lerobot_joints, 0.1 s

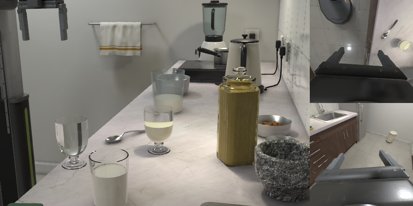R joints 10 21 98 53 -45 141, 616 -246 200, 81 44 -38, 51 -85 11, 110. L joints -14 99 132 87 -75 38, 313 422 294, -1 2 -100, 3 100 2, 105. Torso joints 945. Camera 1315 961 382, -94 -22 -25, -22 97 -1
{"right_j1.pos": 9.5, "right_j2.pos": 20.8, "right_j3.pos": 97.6, "right_j4.pos": 52.9, "right_j5.pos": -44.6, "right_j6.pos": 140.6, "right_grip.pos": 100, "left_j1.pos": -14.3, "left_j2.pos": 98.9, "left_j3.pos": 132.2, "left_j4.pos": 87.0, "left_j5.pos": -74.6, "left_j6.pos": 38.4, "left_grip.pos": 96, "t1.pos": 945.0}

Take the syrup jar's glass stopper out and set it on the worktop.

{"right_j1.pos": 9.6, "right_j2.pos": 20.7, "right_j3.pos": 97.5, "right_j4.pos": 52.9, "right_j5.pos": -44.5, "right_j6.pos": 140.5, "right_grip.pos": 100, "left_j1.pos": -12.1, "left_j2.pos": 94.2, "left_j3.pos": 128.0, "left_j4.pos": 83.9, "left_j5.pos": -82.7, "left_j6.pos": 27.9, "left_grip.pos": 90, "t1.pos": 944.9}
